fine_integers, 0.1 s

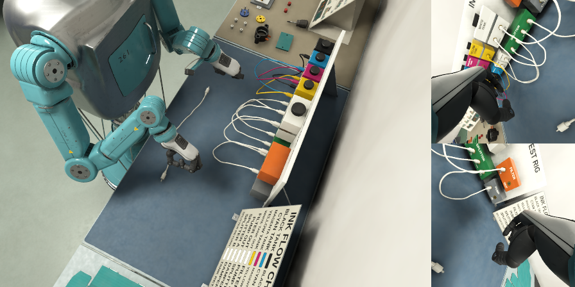R 413 -231 159, 4 -38 -93, 99 11 0, 11, tips 18 29 106, 17 65 107, 6 43 74. L 392 164 151, -5 37 -93, -99 -12 0, 11, tips 18 -28 106, 17 -65 108, 7 -44 74. Base. Camera 607 -532 1088, -14 41 -90, 90 42 6
41310,-23084,15878,18924,21049,-3708,1067,1754,2858,10646,1744,6543,10746,632,4307,7390,39225,16356,15082,-21401,19023,4131,1108,1779,-2835,10649,1746,-6527,10802,654,-4358,7414,0,0,0

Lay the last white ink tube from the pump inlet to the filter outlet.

41183,-23088,15932,18886,21058,-3712,1036,1741,2802,10652,1692,6508,10725,625,4337,7351,39108,16347,15140,-21392,19018,4113,1093,1808,-2779,10702,1725,-6538,10804,653,-4365,7433,-2487,93,-20
